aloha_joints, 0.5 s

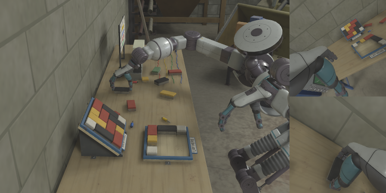R joints 139 50 -104 90 68 -62 55, 913 -296 34, 1 -1 -100, 99 -12 1, 93, tips 21 2 153, 30 115 155, 6 115 154. L joints -34 73 118 114 99 -98 9, 414 624 291, 0 0 -100, -100 0 0, 119, tips 21 14 152, 30 -130 154, 6 -130 154. Torso joints 271. Base. Camera 791 1681 914, -1 -90 -43, -100 1 0
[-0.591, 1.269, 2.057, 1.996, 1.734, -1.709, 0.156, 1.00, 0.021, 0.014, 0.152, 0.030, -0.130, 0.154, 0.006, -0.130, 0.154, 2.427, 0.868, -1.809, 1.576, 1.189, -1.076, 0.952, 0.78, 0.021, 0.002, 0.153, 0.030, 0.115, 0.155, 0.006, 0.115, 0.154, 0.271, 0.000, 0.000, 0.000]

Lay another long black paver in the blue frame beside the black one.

[-0.590, 1.266, 2.057, 1.996, 1.735, -1.709, 0.154, 1.00, 0.021, 0.014, 0.152, 0.030, -0.130, 0.154, 0.006, -0.130, 0.154, 2.451, 0.868, -1.785, 1.574, 1.213, -1.114, 0.930, 0.65, 0.022, 0.025, 0.153, 0.029, 0.100, 0.155, 0.006, 0.107, 0.154, 0.271, 0.000, 0.000, 0.000]
